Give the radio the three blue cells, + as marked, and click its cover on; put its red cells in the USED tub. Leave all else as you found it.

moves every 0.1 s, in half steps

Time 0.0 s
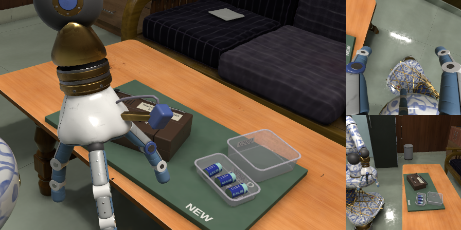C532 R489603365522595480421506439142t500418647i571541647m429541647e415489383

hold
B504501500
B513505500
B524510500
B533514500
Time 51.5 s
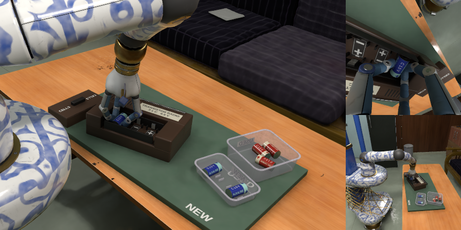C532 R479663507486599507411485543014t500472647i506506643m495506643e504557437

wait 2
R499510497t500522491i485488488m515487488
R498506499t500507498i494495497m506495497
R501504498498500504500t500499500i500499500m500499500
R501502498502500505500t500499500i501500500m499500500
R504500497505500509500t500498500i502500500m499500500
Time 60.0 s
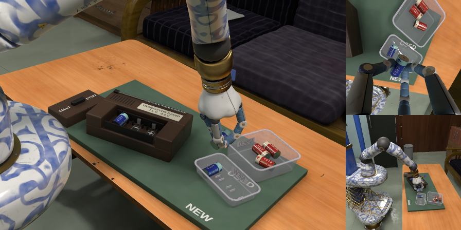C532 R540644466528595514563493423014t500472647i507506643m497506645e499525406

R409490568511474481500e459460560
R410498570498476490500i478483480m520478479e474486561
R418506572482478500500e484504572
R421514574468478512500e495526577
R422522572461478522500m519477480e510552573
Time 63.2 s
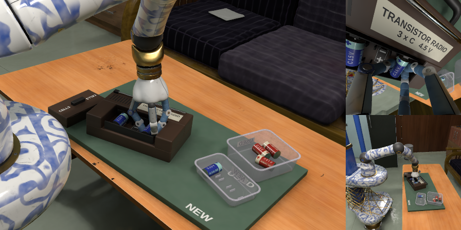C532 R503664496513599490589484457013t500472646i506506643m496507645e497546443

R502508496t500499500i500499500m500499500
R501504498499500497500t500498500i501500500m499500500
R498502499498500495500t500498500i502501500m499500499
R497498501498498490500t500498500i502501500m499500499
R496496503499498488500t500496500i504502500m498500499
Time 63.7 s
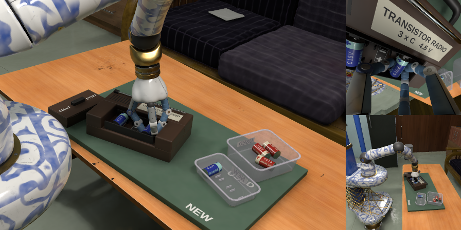C532 R503664495515598489589482458018t500470646i507507643m493508646e496544444

R494494504498498486500t500495501i504501500m498500499
R493490506498496486500
R495474502t500499501
R501456498502500496500t500502500
R514438489511504496500t500504499i505502501m496501500
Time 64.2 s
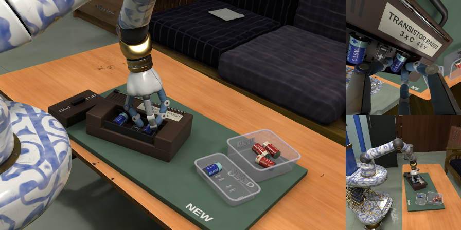C532 R502659496525596489587473460024t500465647i511508643m491509645e491538447

R530430479522508495500t500504499i509504502m490504501e500430438
R557438463538512494500t500504500i509504503m487505502e505424414
R577458448548518496500t500504500i507503502e504430402
R587476437542522509500t500504501e519462398
R591492437527524522500e545504391
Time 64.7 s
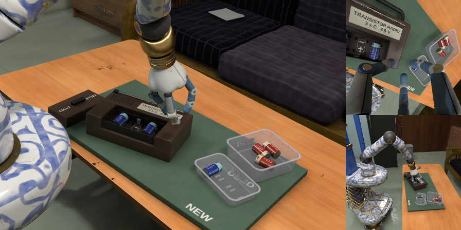C532 R518644486527595517580488441036t500472646i521513646m479513647e492521424

R598508442504528535500m499500500e575564392
R593520447484526548500t500501500e585610416
R576540456478522552500
R560558466477516544500
R536564479482510529500
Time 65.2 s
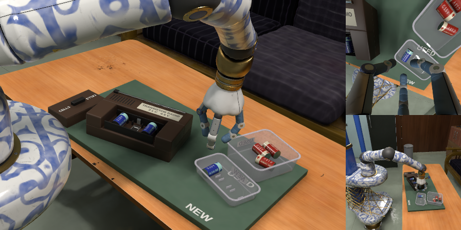C532 R540652472491599505564510424036t500474647i522513646m478513647e510547409

R515554492492504512500
R505532498497502501500
hold
hold
R500500500
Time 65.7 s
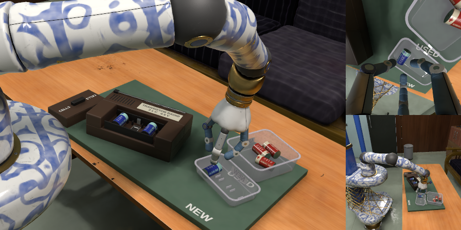C532 R541660471485599502562510422036t500474647i522513646m478513647e512555412

hold
R500512500506500501500
R502528501513500500500
R502536501512500499500e508526479
R499536502
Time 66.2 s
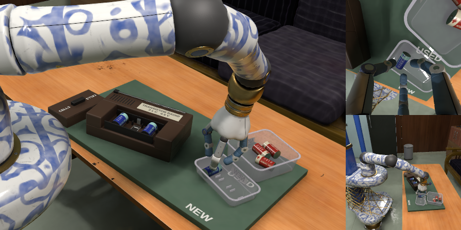C532 R542665471485599508562515423036t500474647i522513646m478513647e513559409

R500530500503500499500
R500524500
R501512498
R500504500
Ri501500501
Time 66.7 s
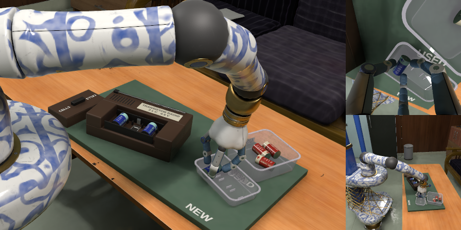C532 R542670471486599509562516423035t500474647i522513646m478513647e514562409

Rm499500500
Rt500502500i500500501m501499500
R500502500t500506500i496497500m504497500
R501504498
R501506498t500506500i495497500m504497500
R501506498t500500499i495497500m505497500
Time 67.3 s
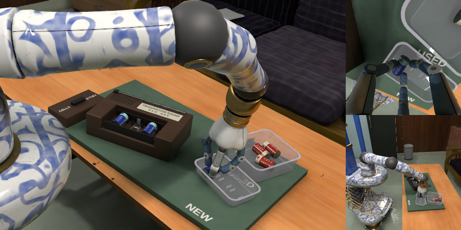C532 R542670471486599509562516423028t500477648i518512647m481512647e514562409

R501508498i495496500
R500510500t500501499i495495499m505496499
Rt500502499i495495499m505496499
R500506500t500502499i495495499m505495499
Ri495495499
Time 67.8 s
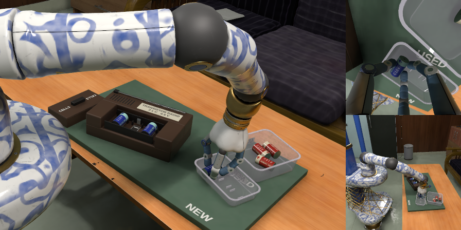C532 R542672471486599509562516423024t500473647i513510648m487510647e514563409

Rt500506498i496495497m504496498
Rt500517494i484489490m514490491
Rt500526488i474483480m524484481
Rt500530485i471480476m525481479
Rt500528486i477482480m522482481
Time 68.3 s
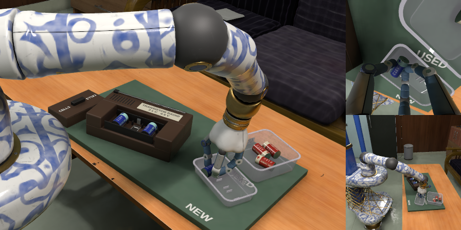C532 R542672471486599509562516423014t500474647i505508644m494509643e514564410

hold
Rt500528486
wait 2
R498476499
R497450501500498500500
R494426504503488495500t500523490i484485487m516485487e493448481
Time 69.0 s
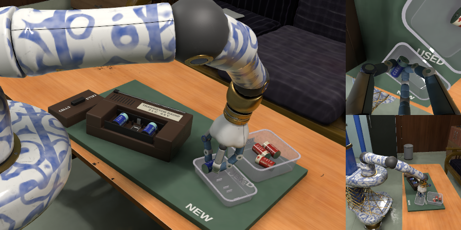C532 R542668471486599509562516423014t500474647i505509644m495509644e513560409

R486414507508474488500t500522490i485485487m515486488e489434471
R472418513514450480500t500524488i482484484m518484485e483426466
R459430521516430470500t500527486i479482481m520483482e479428468
R454450523515420463500t500528486i478482480m521482481e476434476
R452466522511418461500e476442489
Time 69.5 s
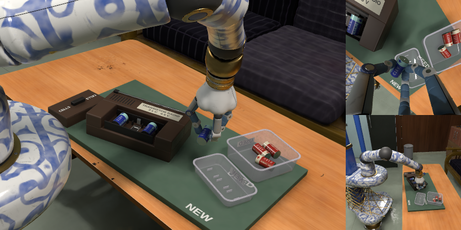C532 R534647475503598518594503466014t500475647i505509644m495509644e508540401

R453478525508418460500e476448504
R453486525504418458500e474452517
R451490525500420458500e474458528
R451492524493420459500e476466533
R452494526487418461500
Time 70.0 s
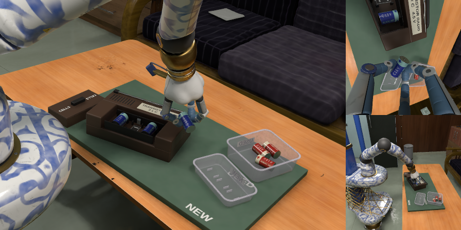C532 R522643482523593530585466540014t500475647i505509644m495509644e501528406

R454496527482418463500
R454498527478420467500
R453500525473420472500
R455502525471418478500
R456504528469418481500
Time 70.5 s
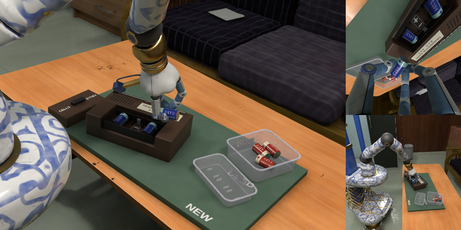C532 R509643490526592530519465592014t500475647i505509644m495509644e495522419

R456506528468418487500e482500547
R457510526466418493500e501516531
R457512526468416498500e517534521
R456516528471414502500e527548517
R459520527473412505500e532558517
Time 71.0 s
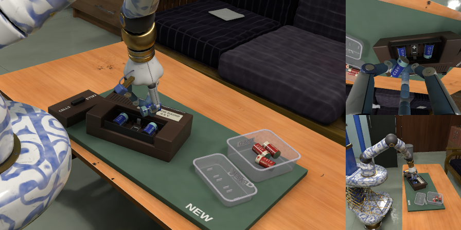C532 R497646497512598517444492582014t500475647i505509644m495509644e496528428

R460524525477414507500e530564521
R466528521484430506500e523560522
R477532516491452505500
R488522507496474505500
Rt500525488i481483483m519484484
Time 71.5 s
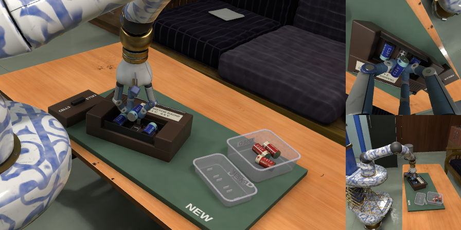C532 R489653501499600507409497542014t500475647i505509644m495509644e501542433

Rt500520491i486486488m514487489
R502498501501500498500
hold
R500500500
R501508498t500521491
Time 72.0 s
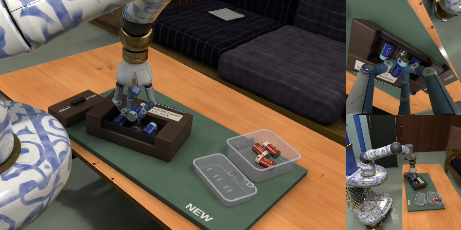C532 R489653502499600507409497540015t500474647i505509644m494509644e501542433

R498516499501500498500
R500520500
R500520500
R500518500
R500514500
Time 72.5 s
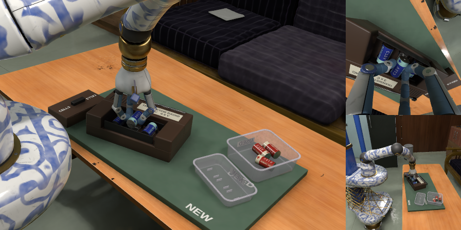C532 R488659502500600507409497540015t500474647i505509644m494509644e501544435

R502514501
R503516504t500522490i484485487m515486488
R502518505t500524488i482484484m518484485
R501518503t500527486i479482481m520483482
R499518502t500528486i478482480m521482481
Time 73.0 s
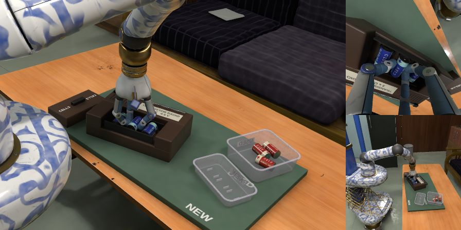C532 R489663502500600507409497541014t500475647i505509644m495509643e502547437

R499518502
R500516500
R500516500
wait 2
R500512500t500514495i488490492m511490492
R500510500t500499500i499500500m501500500
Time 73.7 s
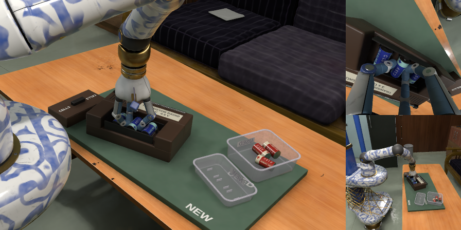C532 R489663502501600507409498541015t500475647i505509643m495509643e501547437

R500506500499500502500i501500500m499500500
R502504501498500504500t500499500i501500500m499501500
R502498501497500505500t500499499i501500499m499500499
R502498501497502507500t500498500i502500500m498500500
R504498502495502506500t500494500i512504501m489504501
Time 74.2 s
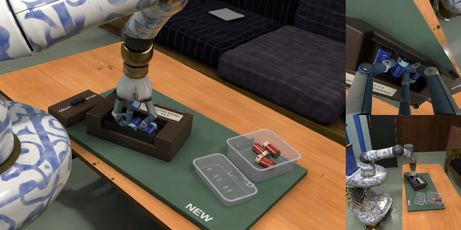C532 R489663502497600505409495541020t500472646i508511644m492511644e502549437

R504494502495500506500t500493500i517505502m484505502
R502482501t500493500i514503502m487503502
R501468498499500502500t500494501i509501502
R500456500m495500502
R500452504498500499500t500502500i501500500m498500501e495476491
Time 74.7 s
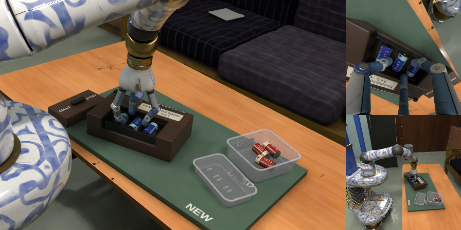C532 R489657502494600503409494542044t500464647i524514647m477514646e502546435

R498460514497500492500t500505500e487478509
R497474521494500489500t500506500
R499486517495500491500t500506500
hold
hold
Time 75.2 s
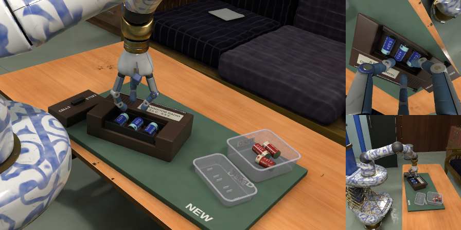C532 R489650506501600500409501542039t500472647i524514646m476514647e499543438

hold
R482494509511504496500t500503500i498499500m502498500
R462488520523506493500t500504500i496498500m504497500
R442482530530510492500t500504500
R426478540535512492500t500504499i496498499m505497498e458450520
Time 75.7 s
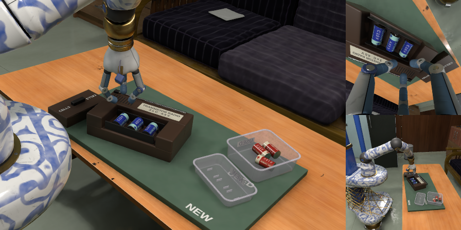C532 R480648511507598517412498547031t500477647i521512646m480512647e495536439

R414480546529514494500t500509497i490494496m511494495e453462535
R410486551519516498500t500499500i500499500m500500501
R414496557496516503500t500497501m497502502
R416508558476516509500
R423526552464514512500
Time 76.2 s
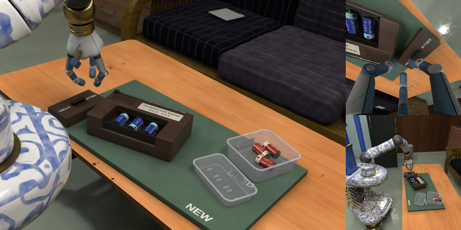C532 R457647526508599514419498559029t500477646i520511646m481511647e482536455

R434538542462512511500
R460544525472508507500
R482538511488504503500e485550528
R495522502
hold
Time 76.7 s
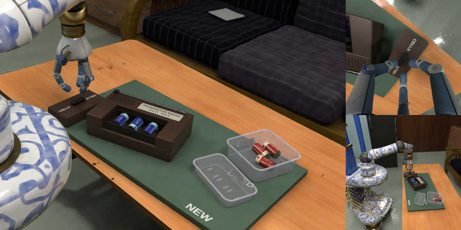C532 R449656530504600497423505563029t500477646i520511646m481511647e475552468

R500500500
hold
R502502501
R502516501
R501530503
R501536503
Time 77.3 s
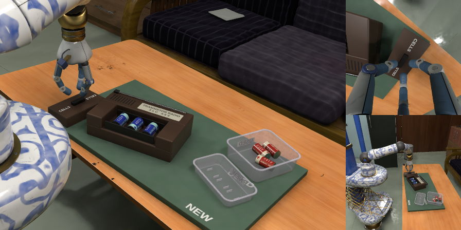C532 R449659530504600497422505563029t500477646i520511646m480511647e475554469

R500534500
R500526500
R500520500
hold
hold
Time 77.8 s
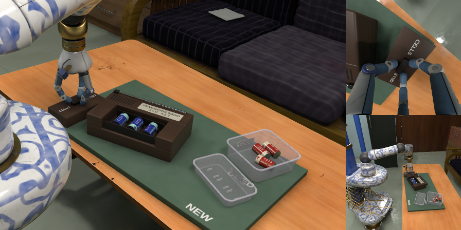C532 R449666531504600497423505563029t500477646i520511646m481511646e474558470

Rt500502500i499500501m502499500
R500500500t500508500i494497501m507496500
R500502500t500512500i490495500m510494500
R500506500t500506500i494497500m504497500
R500510500t500506496i492496495m507496495
R500512500t500513492i485491490m515490489
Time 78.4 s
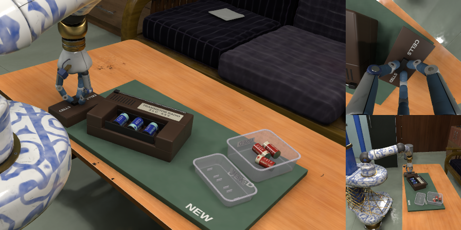C532 R449666531504600497423505563017t500483647i514508646m486509646e474558470

R500512500t500518489i481488486m521487485
R500510500i485488489m516487488
Ri489487492m512486491
R500504500500500500500t500517492m510486492
R498486499i490486492m509485492
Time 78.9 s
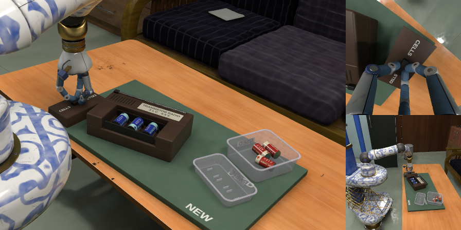C532 R449666531504600497423505563009t500484645i507508643m494508643e474559470

R501460498
R504428495504504500500t500519490i491486492m509485491e514452480
R508412493507508499500e519438469
R518406484514516498500i492486492m508485492e521420455
R529410476523526498500e523404438
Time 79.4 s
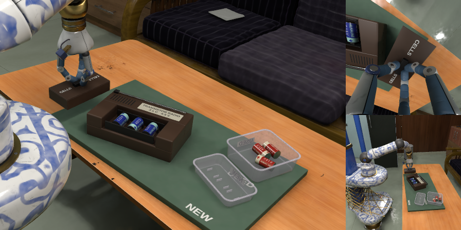C532 R451648529506600503427502568008t500483646i507507643m494507643e477544463

R549424461537542497500i493485492m507484492e519390416
R566444449548556501500e507384404
R578466437544568510500e501404408
R585484432530574521500i494485492m506484492e506436421
R588502435503576526500e530482441
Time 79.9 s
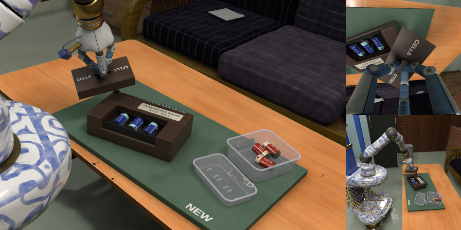C532 R467634518512594532466473590008t500483646i507507643m494507643e480518440

R586512439479576530500t500520489i495485493m505484492e555522457
R582524448461570531500
R570532453454562527500i496485493m504483493
R546538468463546518500
R526536481476526509500i497485494m503483493
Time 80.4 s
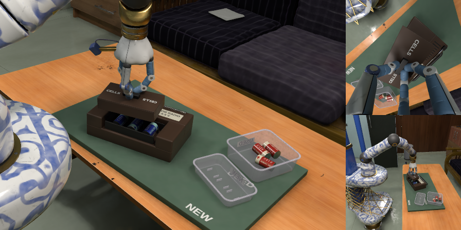C532 R488640502501600502533497594008t500483646i508507643m494507643e493529436

R513524491488512503500
hold
hold
R500498500501500498500
hold
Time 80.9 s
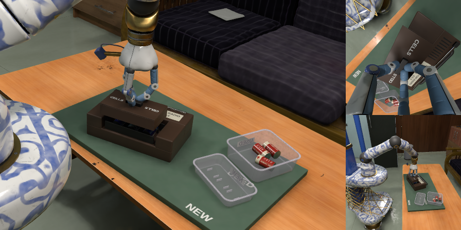C532 R490644500499600495541505591008t500482646i508506643m493506643e493532438

hold
R504510511t500521488i498485494
R508520517499500502500
R507524514
R504524506
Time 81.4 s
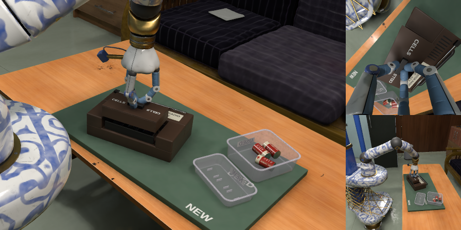C532 R491647502498600494541506591008t500482646i508506643m493506643e494536441

R501524503502500501500
R500522500
R500512500
hold
hold
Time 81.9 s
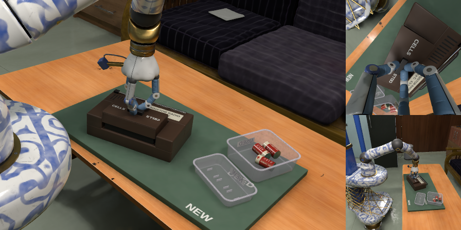C532 R492652503497600495541506591008t500482646i508506643m493506643e495539442

R501510498
R501522498
R500524500t500522488m503484494e506520505
R500520500
R500518500
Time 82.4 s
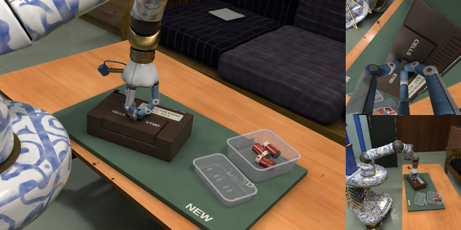C532 R492657503497600495541506591009t500482646i508506643m493506643e496542443

R498518499
R498522499
R500528500t500519490i485490489m514489488
R500528500
R500528500
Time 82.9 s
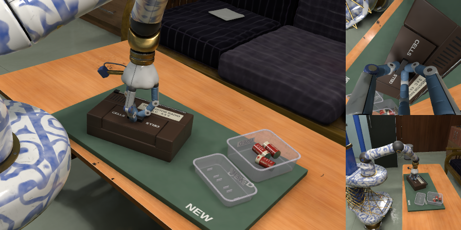C532 R492658502497600494541507591008t500483644i507507642m495507642e496543444

hold
hold
R501518503
R499510502
R499502502
R499494502
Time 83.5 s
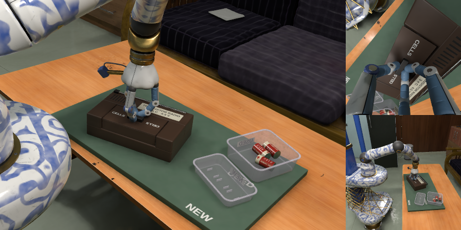C532 R492658502497600494541507591008t500483644i507507642m495508642e496543444

hold
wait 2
R500498500t500509496i493494495m507494495
R500500500t500500499i499500500m501500500
Rt500499500i501500500m499500500
Rt500499500i501501500m499501500
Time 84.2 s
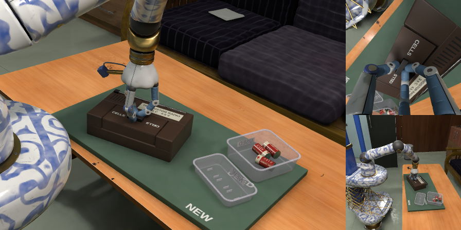C532 R491657503497600495541506591012t500481645i508509643m493509643e495542443

Rt500499500i502501500m498501500
R500496500t500498500i502501500m498501500
R500474500t500490501i512505502m486505502
R499450497504500497500t500484501i518508503m480508503
R495434491513500491500t500481501i522510503m477510503e487436461
R491428482524500487500t500481501i521510502m479510502
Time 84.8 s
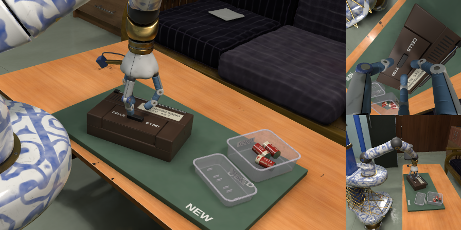C532 R491648502501600500541500591046t500465646i524516646m475516646e494534439

R487432476529500485500t500489500
R485440475531500481500
R487448476533500482500i504501500
R487452476533500482500e415418478
R486458478530500483500m499500500e416432487
